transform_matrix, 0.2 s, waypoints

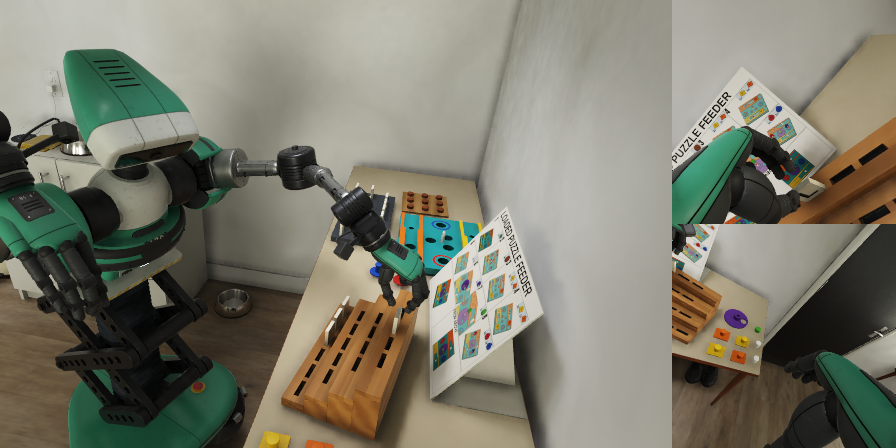R 438 -348 366, 0 0 -100, 100 0 0, 96, tips 15 -12 123, 21 106 124, 4 106 125, -13 107 122, -28 104 102. L 745 104 184, 6 11 -99, -98 -17 -8, 20, tips 15 -29 124, 24 -64 125, 6 -64 125, -10 -40 66, -21 -39 60. Base. Camera 972 -601 755, -42 77 -48, 86 51 7
right matrix: -0.001 1.000 -0.003 0.438 1.000 0.001 0.000 -0.348 0.000 -0.003 -1.000 0.366; gripper: 0.096; thumb: 0.015 -0.012 0.123; index: 0.021 0.106 0.124; middle: 0.004 0.106 0.125; ring: -0.013 0.107 0.122; little: -0.028 0.104 0.102
left matrix: 0.175 -0.983 0.058 0.745 -0.979 -0.168 0.113 0.104 -0.102 -0.077 -0.992 0.184; gripper: 0.020; thumb: 0.015 -0.029 0.124; index: 0.024 -0.064 0.125; middle: 0.006 -0.064 0.125; ring: -0.010 -0.040 0.066; little: -0.021 -0.039 0.060
base: 0.000 0.000 0.000

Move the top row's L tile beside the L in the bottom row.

left matrix: 0.192 -0.980 0.056 0.745 -0.976 -0.185 0.115 0.104 -0.102 -0.076 -0.992 0.169; gripper: 0.016; thumb: 0.015 -0.032 0.124; index: 0.024 -0.062 0.125; middle: 0.006 -0.062 0.125; little: -0.022 -0.039 0.060
base: 0.000 0.000 0.001
